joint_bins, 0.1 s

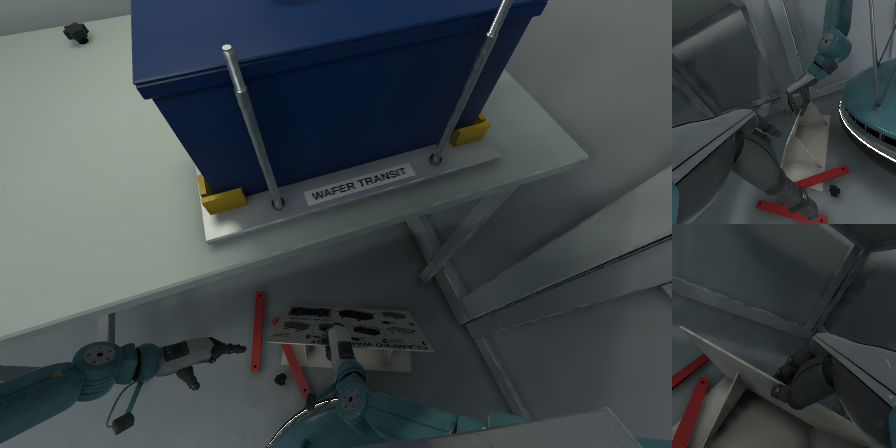R joints 20 2 -64 52 102 45 -43, 371 1 247, 22 28 -94, 97 -20 17, 0, tips 14 37 124, 22 49 125, 3 53 125. L joints 40 59 -76 86 -44 24 87, 337 241 341, -25 -24 -94, -50 86 -8, 72, tips 15 12 123, 15 -106 123, 6 -43 75. Torso joints 24. Base. Head -8 62. Camera 281 -9 1046, 46 -6 -88, -14 -99 0

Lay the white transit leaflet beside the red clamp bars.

128 128 128 128 128 128 128 0 129 128 127 128 128 128 128 128 128 128 128 128 128 128 128 128 191 128 128 128 128 128 128 128 128 128 128 128 128 128 128 128
